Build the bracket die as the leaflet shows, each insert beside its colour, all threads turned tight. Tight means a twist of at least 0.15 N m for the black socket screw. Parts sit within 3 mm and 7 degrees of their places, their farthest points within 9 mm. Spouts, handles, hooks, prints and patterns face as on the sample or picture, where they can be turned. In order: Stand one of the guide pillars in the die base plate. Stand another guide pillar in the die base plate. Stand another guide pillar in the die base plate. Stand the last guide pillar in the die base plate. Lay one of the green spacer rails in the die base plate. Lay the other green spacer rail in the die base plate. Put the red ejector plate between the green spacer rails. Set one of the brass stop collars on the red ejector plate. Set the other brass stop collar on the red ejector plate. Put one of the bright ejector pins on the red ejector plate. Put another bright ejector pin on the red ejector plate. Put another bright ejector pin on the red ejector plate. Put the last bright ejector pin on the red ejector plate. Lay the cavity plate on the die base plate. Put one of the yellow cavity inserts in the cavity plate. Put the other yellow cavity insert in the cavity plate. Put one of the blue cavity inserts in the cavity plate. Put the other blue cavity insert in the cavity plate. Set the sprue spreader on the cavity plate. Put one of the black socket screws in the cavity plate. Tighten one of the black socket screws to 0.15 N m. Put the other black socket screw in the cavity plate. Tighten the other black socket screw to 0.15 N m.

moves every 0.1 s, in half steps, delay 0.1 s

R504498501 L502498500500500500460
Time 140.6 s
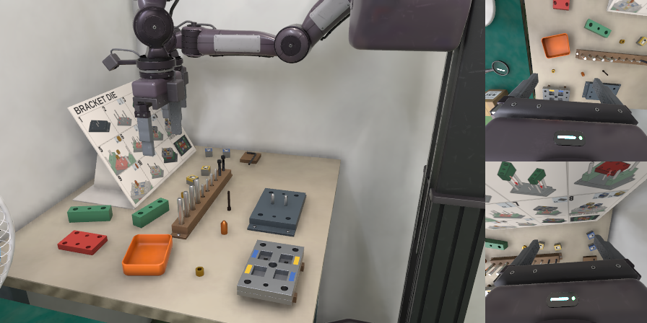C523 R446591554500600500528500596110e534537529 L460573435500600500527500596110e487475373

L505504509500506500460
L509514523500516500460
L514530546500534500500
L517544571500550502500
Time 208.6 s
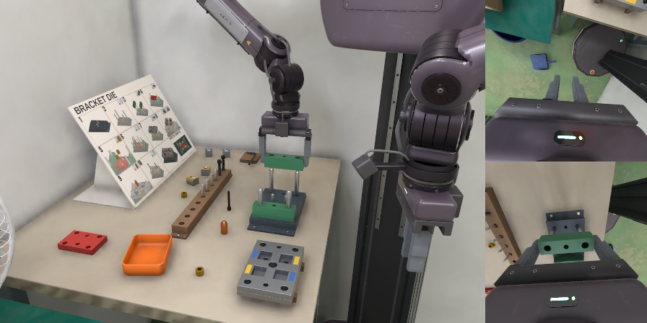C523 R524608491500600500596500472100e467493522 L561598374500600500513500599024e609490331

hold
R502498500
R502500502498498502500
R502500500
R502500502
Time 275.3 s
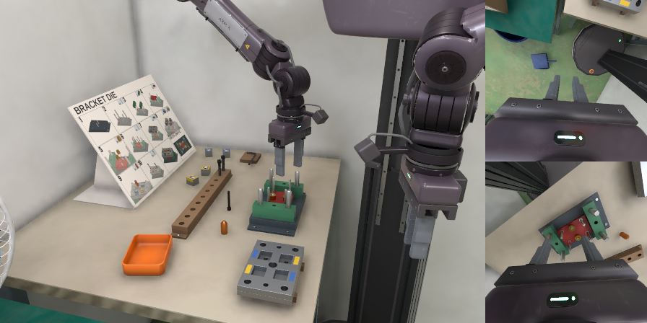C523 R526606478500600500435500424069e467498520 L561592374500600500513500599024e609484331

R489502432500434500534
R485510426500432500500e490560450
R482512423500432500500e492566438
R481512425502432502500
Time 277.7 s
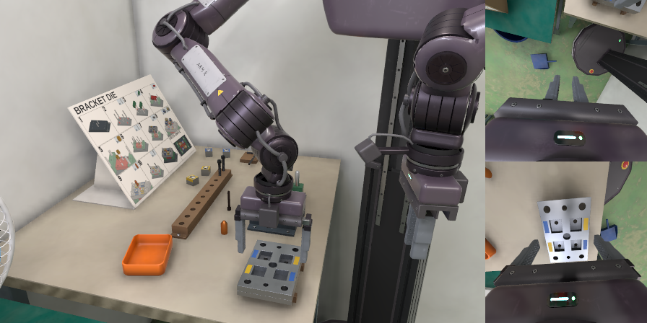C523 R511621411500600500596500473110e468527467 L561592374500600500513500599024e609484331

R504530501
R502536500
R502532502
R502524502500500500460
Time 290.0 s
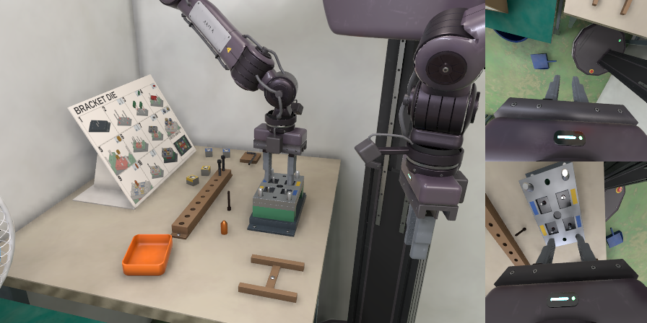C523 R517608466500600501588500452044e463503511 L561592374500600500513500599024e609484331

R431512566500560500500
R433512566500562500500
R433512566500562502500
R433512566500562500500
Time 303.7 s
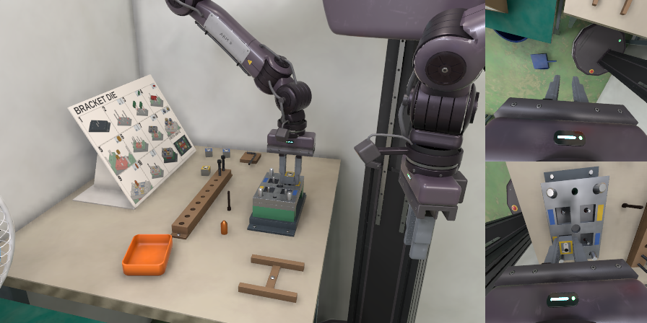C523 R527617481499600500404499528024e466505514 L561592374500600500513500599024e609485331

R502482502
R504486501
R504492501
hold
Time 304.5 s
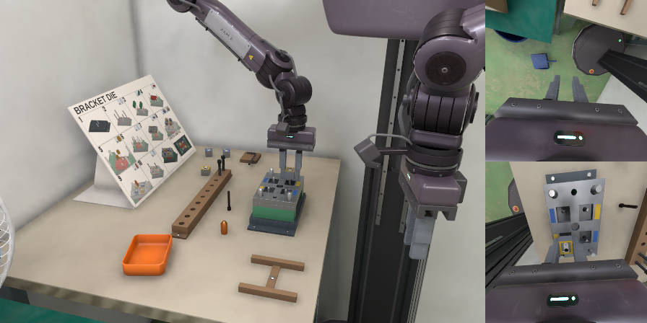C523 R527614481499600498404499527024e466503516 L561592374500600500513500599024e609485331

R502506502
R502508500
R502510498
R502514500
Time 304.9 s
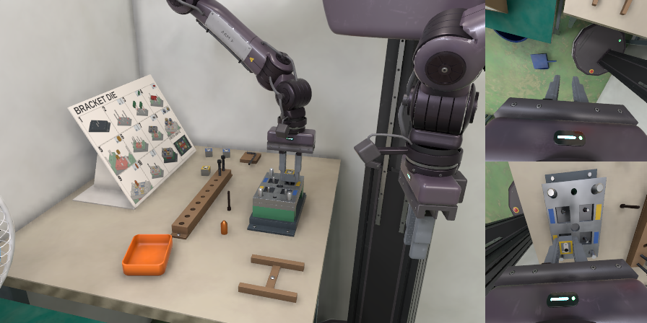C523 R527616481499600497404500527024e466504515 L561592374500600500513500599024e609485331

R502518502
R502520500
R502528500
R502536502
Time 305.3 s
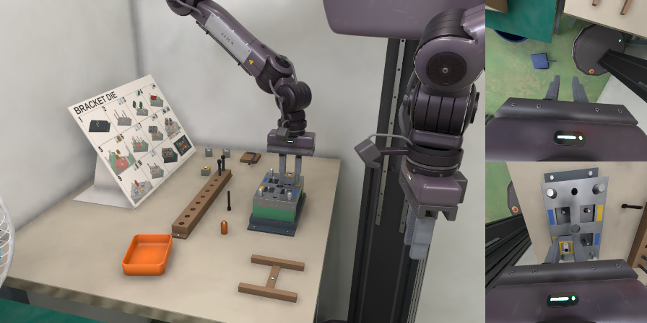C523 R527617481499600498404499528024e467505515 L561592374500600500513500599024e609484331

R502540502
R502500502500500500500
hold
hold
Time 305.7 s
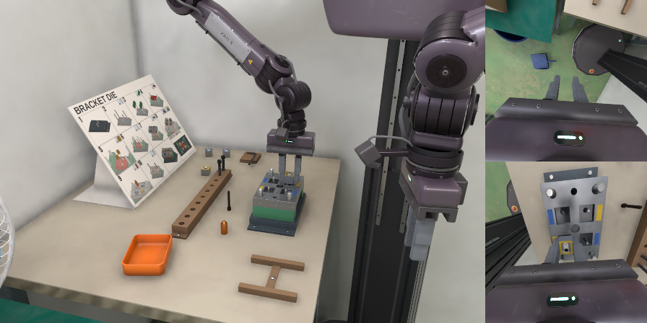C523 R526617481499600499404499528024e466505515 L561592374500600500513500599024e609485331

hold
hold
hold
R502498500
R502498500500500500510
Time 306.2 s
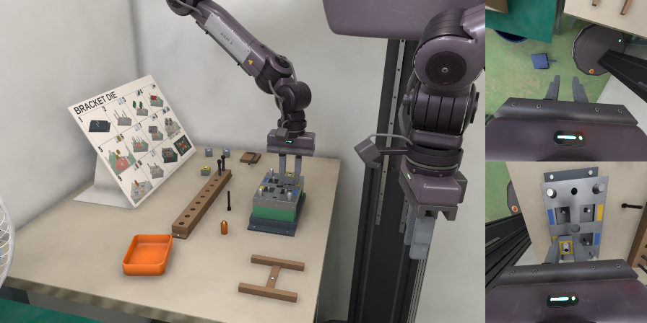C523 R527617481499600499404499528024e467505515 L561592374500600500513500599024e609485331

R504498501500500500503
hold
hold
hold
hold
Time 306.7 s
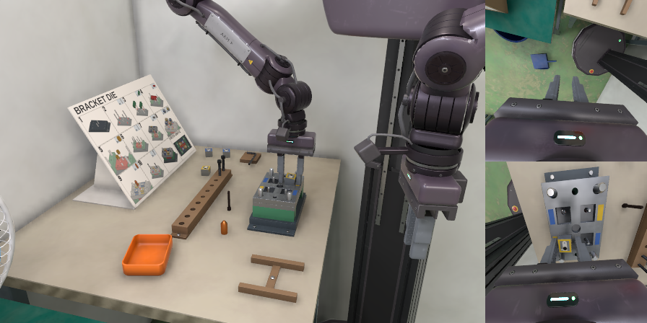C523 R527617481499600499404499528034e467505515 L561592374500600500513500599024e609485331

hold
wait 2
R500496502502500500504
R502492502504500499500
R502490500508500497500
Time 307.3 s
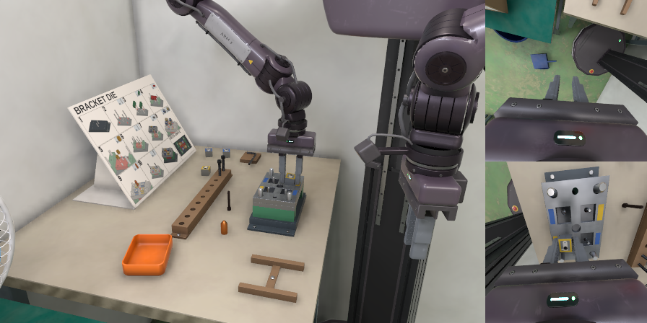C523 R527616481499600499404499528027e466505515 L561592374500600500513500599024e609485331

R502488500508500497473
R502488502506500499500
R501492504506500499500
hold
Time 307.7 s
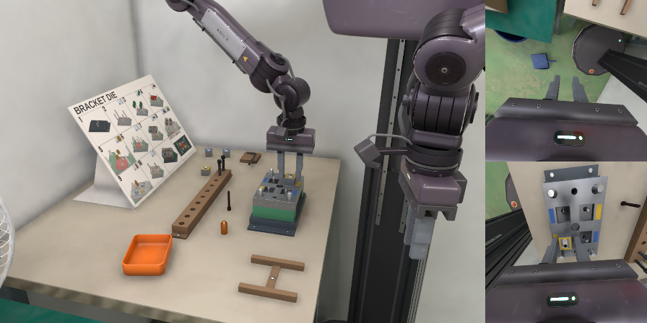C523 R527614481501600505404500528031e466503515 L561592374500600500513500599024e609485331

hold
hold
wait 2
R506500501494500501500
R506502503487500504500
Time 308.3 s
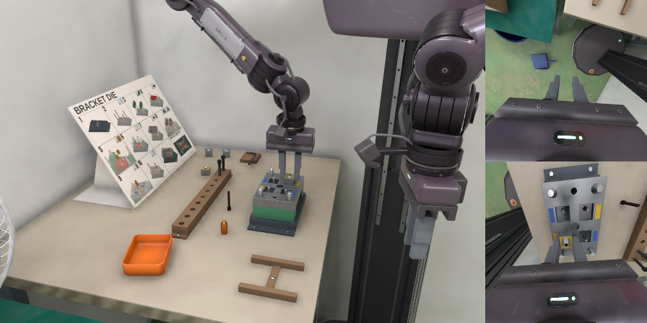C523 R527614481501600506404500528024e466503515 L561592374500600500513500599024e609485331

R503504504
R502506502
R502510502500500500500
R502512502
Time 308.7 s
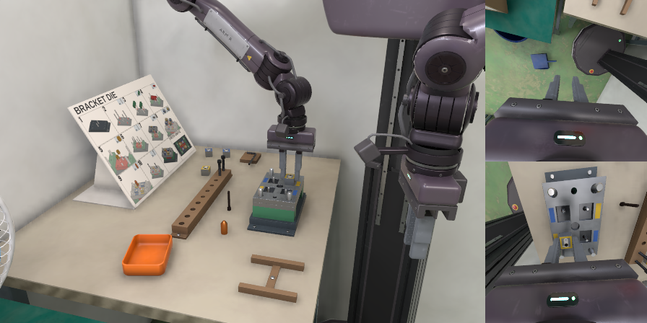C523 R527614481500600501404499528024e466503516 L561592374500600500513500599024e609485331

R502512502
R502512502
R502510502
hold
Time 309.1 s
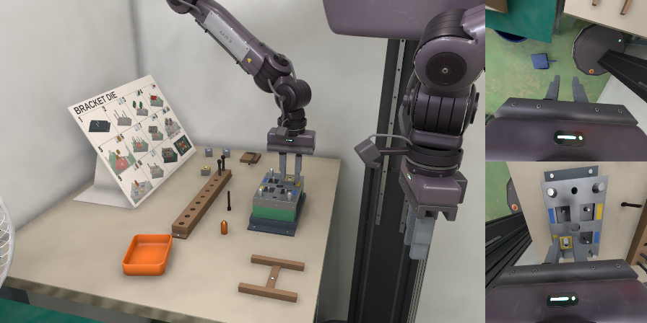C523 R527616481500600500404500528024e466504515 L561592374500600500513500599024e609485331

hold
R502510502
R502512502
hold
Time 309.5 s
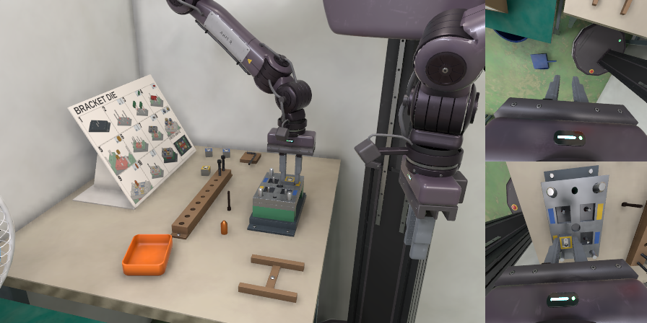C523 R527616481499600501404499528024e466505515 L561592374500600500513500599024e609485331

hold
R502506502
R502500502
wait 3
R502500502500500500510
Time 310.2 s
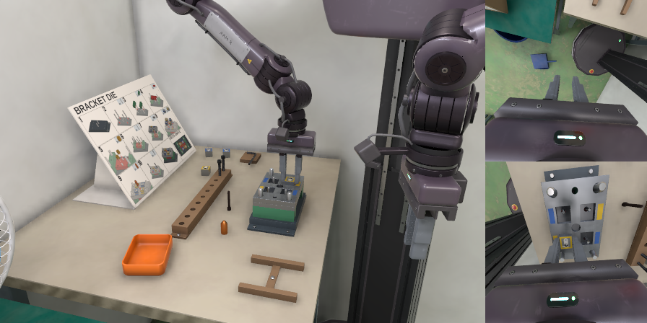C523 R527616481500600501404499528024e466505515 L561592374500600500513500599024e609485331

R502498502500500500508
hold
hold
hold
R502500500
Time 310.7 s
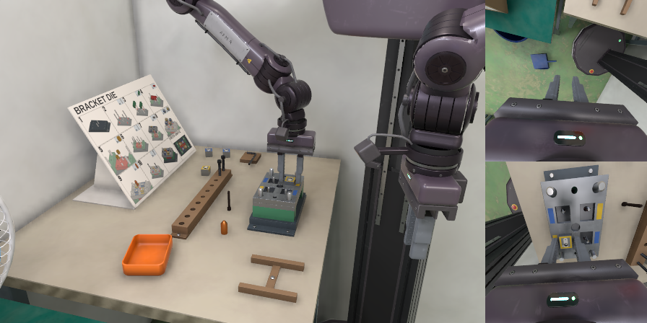C523 R527616482500600501404499528032e466504515 L561592374500600500513500599024e609485331

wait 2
R502498500
R502496500
R502488502
R502474502
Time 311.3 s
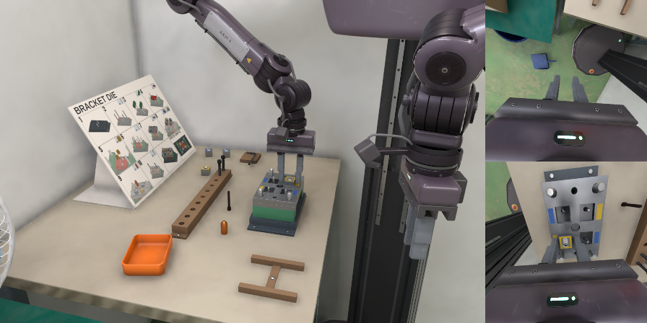C523 R527616481500600501404499528032e466504515 L561592374500600500513500599024e609485331

R497460508500494500512
R486452516500484500500
R477458523498468500500
R472474527498448500500
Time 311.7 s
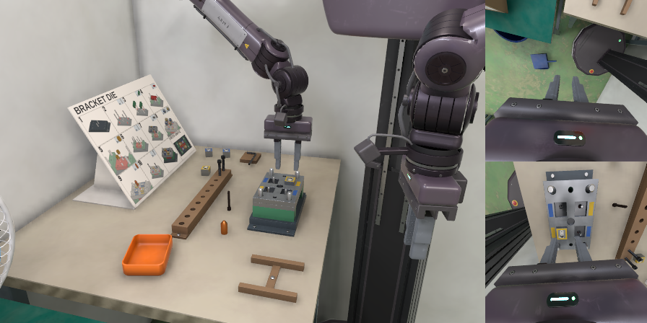C523 R524607484500600501402500519042e466496518 L561592374500600500513500599024e609485331

R470492530500436500500
R467502534500434502500
R463506538500434502500 L502500500
R461506539500434500500
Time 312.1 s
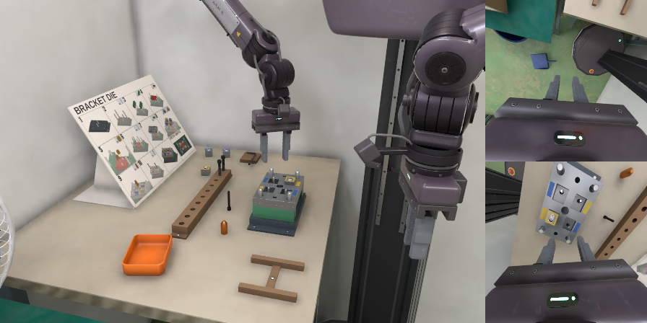C523 R517605491499600500404500472044e466485522 L561592374500600500513500599024e609485331

R461506537498434500500
R461506537498432500500
R463508538500432500500
R463506540500434500500
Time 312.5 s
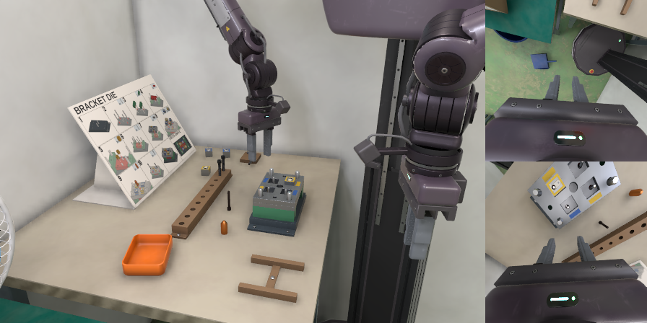C523 R507607499500600500431500428044e467476523 L561592374500600500513500599024e609485331

R461506539500434502500
R461506537500434502500
R463506538500434500500e507484505
R463508538500434500500e507484507
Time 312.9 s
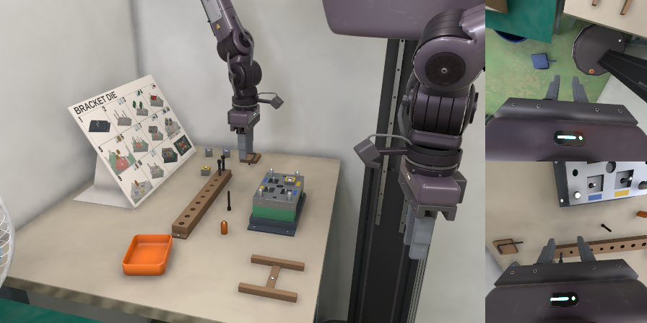C523 R498608507500600500474500403044e467471524 L561592374500600500513500599024e609485331

R461508537500434500500
R463506540500432500500
R461506537500432500500
R461506537500434500500
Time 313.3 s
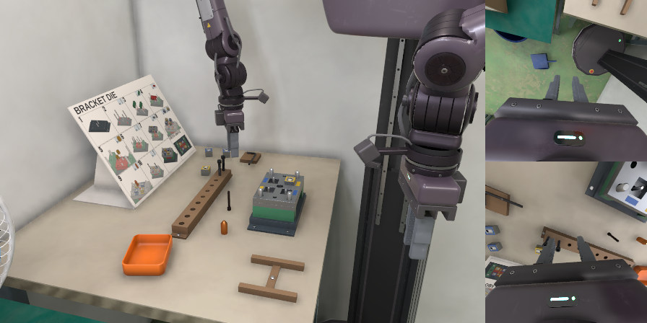C523 R489610516500600500526500403044e468468524 L561592374500600500513500599024e609485331

R461506539500434500500
R461506539498434502500
R463506538498434502500
R463506538500434500500
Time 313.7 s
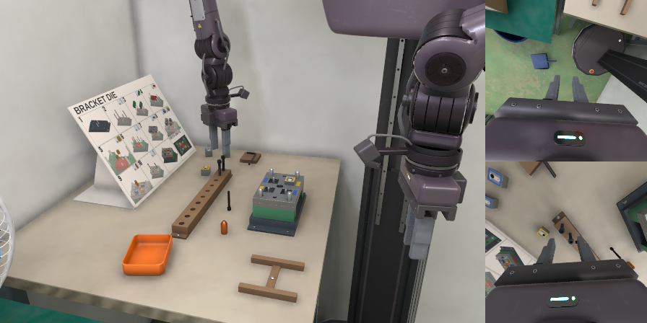C523 R480612524500600500569499428044e468467524 L561592374500600500513500599024e609485331

R463510534500432500500
R468514532500432500500
R472522527500442502500
R477534525500458502500
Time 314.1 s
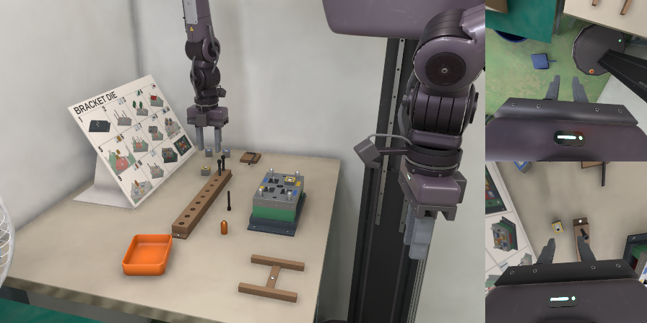C523 R471615532501600500596500471044e467469523 L561592374500600500513500599024e609485331

R481540520500474500500
R491540511500488500500
R499528506
R504510502
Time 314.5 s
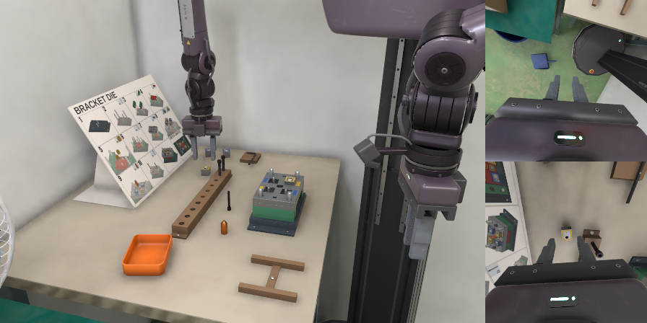C523 R468624535501600500599499488044e466478522 L561592374500600500513500599024e609485331

R502500500
hold
hold
hold
R504512501500502500500
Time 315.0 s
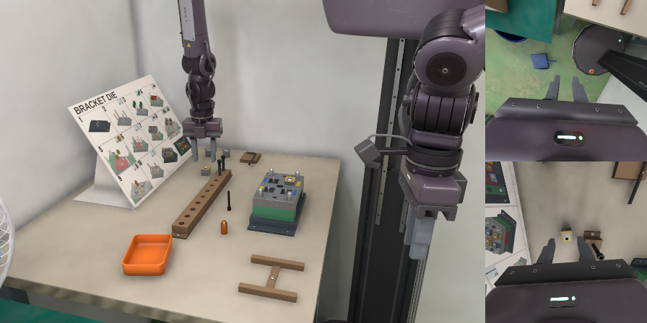C523 R468624535500600500599500488044e466480522 L561592374500600500513500599024e609485331

R504526501
R504530501500502500500
R504526501500502500460
R504518501500500500460
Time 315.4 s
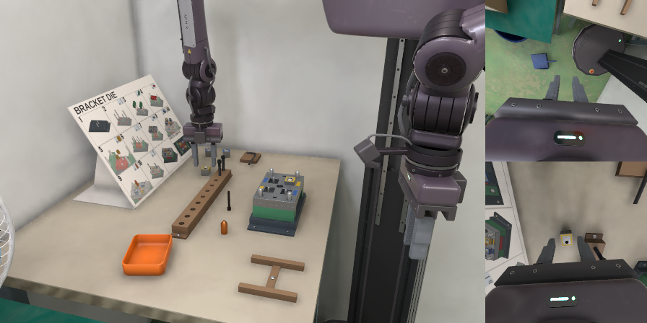C523 R468629535500600500599499487044e466485522 L561592374500600500513500599024e609485331

R502508500500500500460
hold
hold
R502498498500500502471
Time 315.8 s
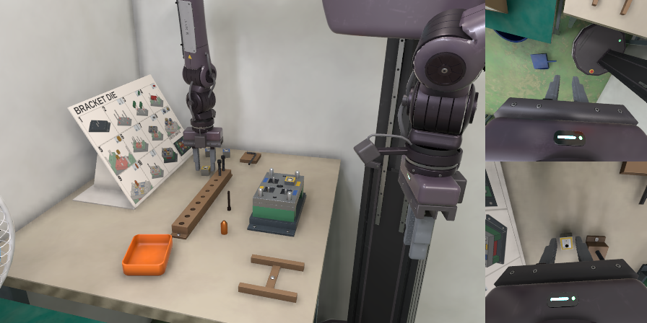C523 R468632535501600500599499486030e466488521 L561592374500600500513500599024e609485331

hold
hold
hold
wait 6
R502482500
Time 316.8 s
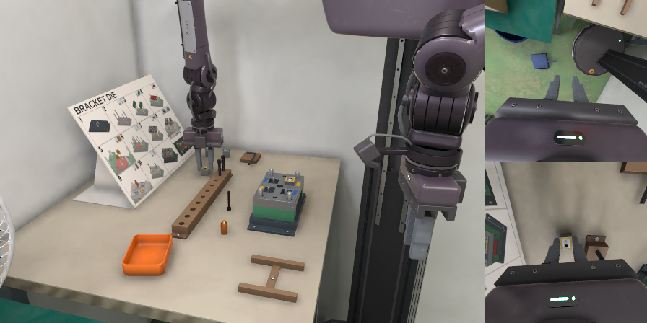C523 R468632535500600500599500486024e466488521 L561592374500600500513500599024e609485331

R502462498
R504434497
R509412493
R519416474
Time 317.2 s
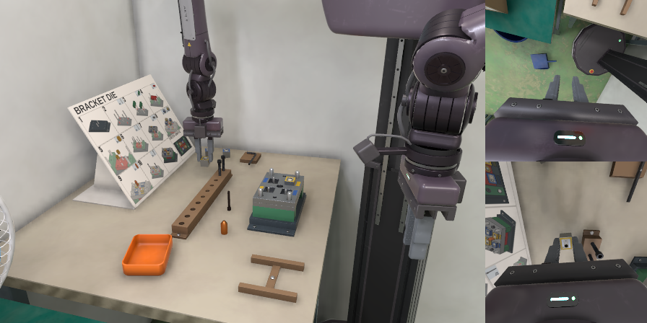C523 R468621534500600500599500486024e466479522 L561592374500600500513500599024e609485331

R537434450500502500500e517434508
R551460432500504500500e513460506
R559480421500506500500
R563488419500506498500
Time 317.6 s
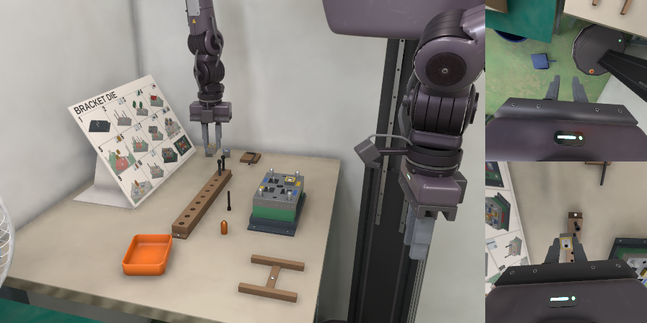C523 R477609522500600500599500484024e468464524 L561592374500600500513500599024e609485331

R561490417498506500500
R563492417500506500500
R563490415500506500500
R563490417
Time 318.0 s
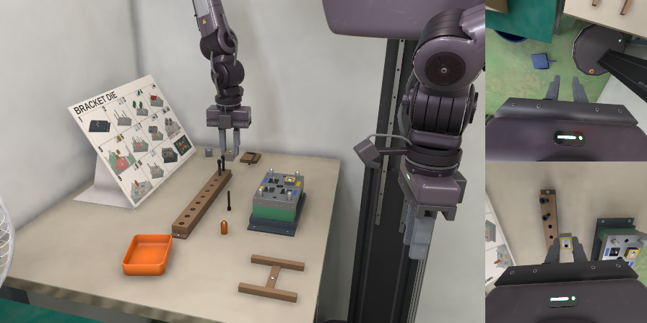C523 R490607504500600500598500479024e468466523 L561592374500600500513500599024e609485331

R563490415498504500500
R563490415500506500500
R561492419500506500500
R558498423500506500500
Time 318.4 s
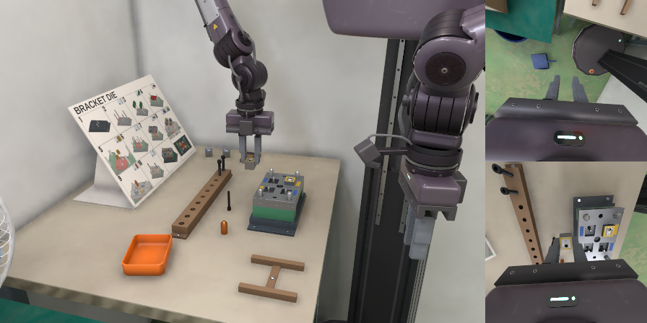C523 R504605485500600500597500476024e466476522 L561592374500600500513500599024e609485331

R551504432500506500500
R536514454
R521522477
R509516491
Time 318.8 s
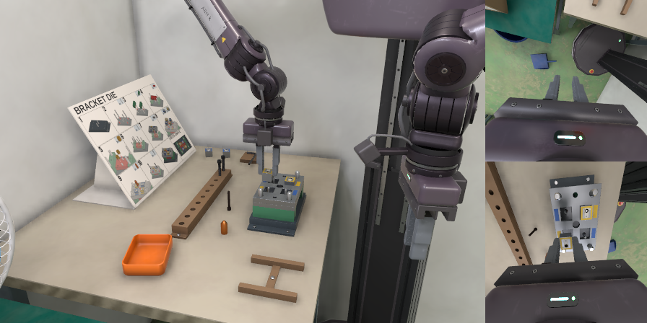C523 R513608473500600500596500472024e464491518 L561592374500600500513500599024e609485331

hold
hold
R502498502
hold
hold
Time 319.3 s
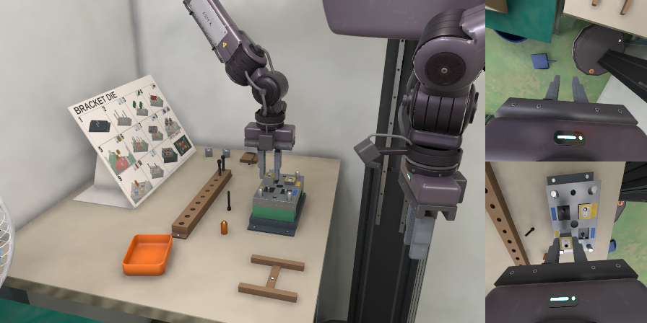C523 R513609472500600500596500472024e464494517 L561592374500600500513500599024e609485331

R502502500
R500506500
R500508502
R502508502
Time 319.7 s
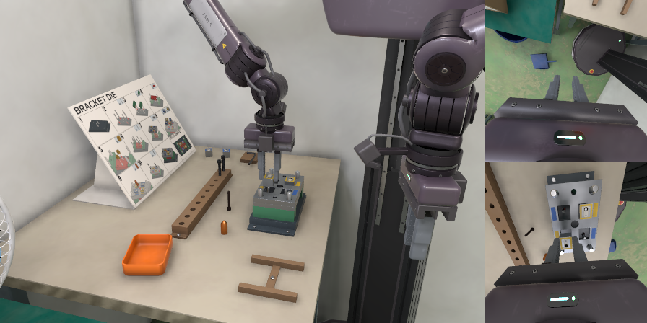C523 R513610472500600500596500472024e464495517 L561592374500600500513500599024e609485331

R504510502
R504510501
R502506500
hold
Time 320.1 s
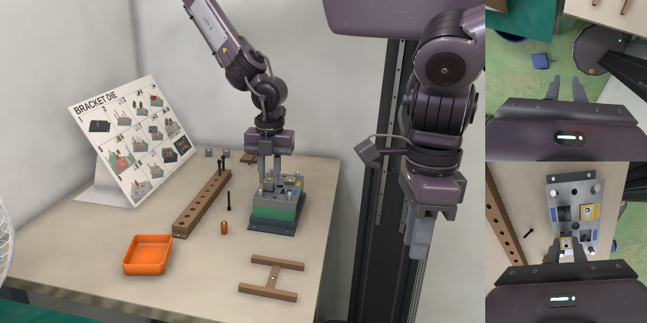C523 R513612472500600500596500473024e465497517 L561592374500600500513500599024e609485331

hold
R504500502
R506504503502500500500
R506508503
R502510500
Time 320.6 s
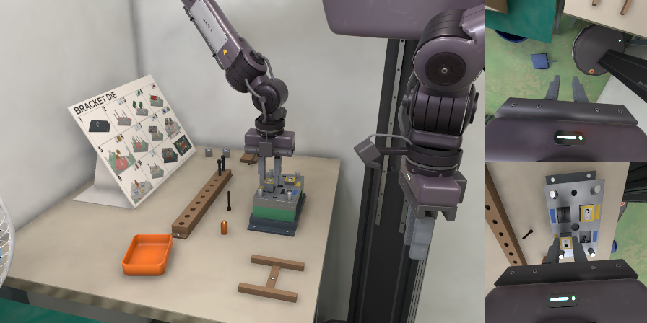C523 R513613472500600501596500472024e465498516 L561592374500600500513500599024e609485331

R502514502
R502516502
R502516502
R502518502e497512490
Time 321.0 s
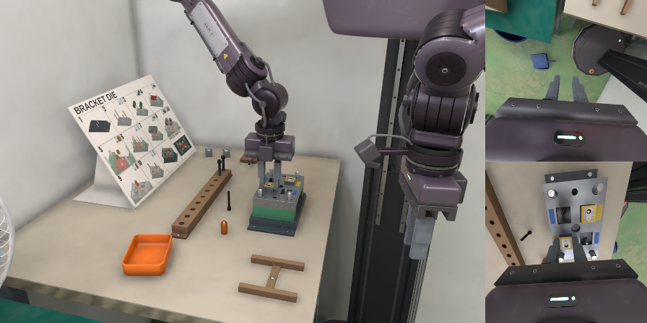C523 R513616472500600501596500473024e465500516 L561592374500600500513500599024e609485331

R502514502
R502512502
R502506502
R502502502
hold
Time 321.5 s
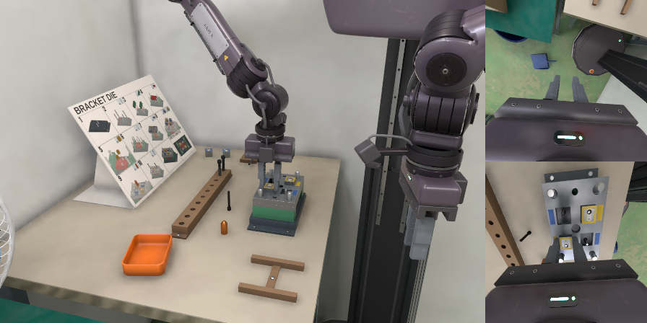C523 R513616472500600501596500473024e465500515 L561592374500600500513500599024e609485331

hold
hold
R502500502500500500510
R502498500500500500508
hold
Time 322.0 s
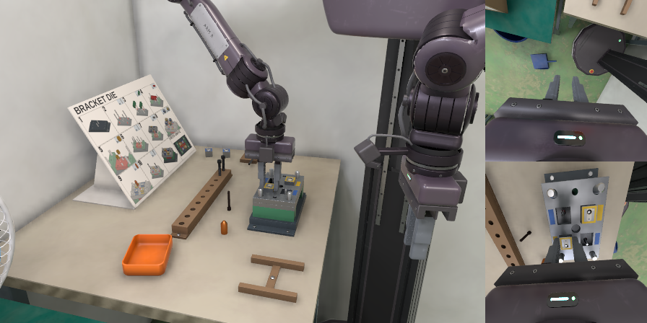C523 R513616472500600501596500473024e465500515 L561592374500600500513500599024e609485331

hold
R504496502
R504494502
R502482502
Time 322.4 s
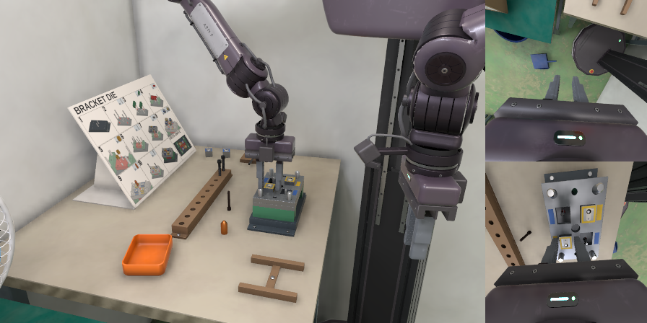C523 R513616472500600501596500473032e465500515 L561592374500600500513500599024e609485331

R500468502500500500512
R498450514500498500500
R494442531
R486460559500494500500
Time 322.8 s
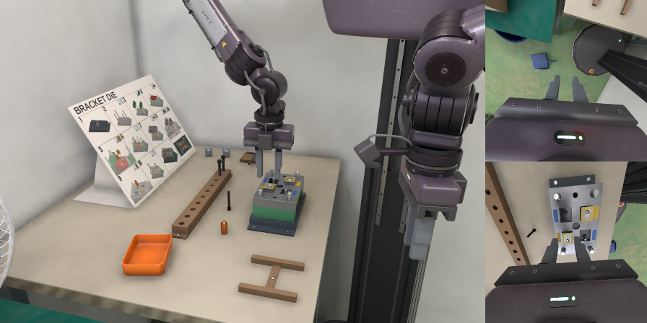C523 R513607474500600501596500473036e464494517 L561592374500600500513500599024e609485331

R480486580500490500500
R474506591498490500500
R472514595498490500500
R471516597500490500500
